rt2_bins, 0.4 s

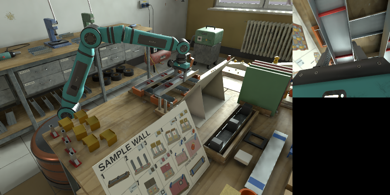R 787 374 95, 0 0 -100, -94 35 0, 59. Base. Camera 1058 -745 664, -36 76 -53, 91 41 -4

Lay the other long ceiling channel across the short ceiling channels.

0 128 128 127 128 128 128 140 128 128 128
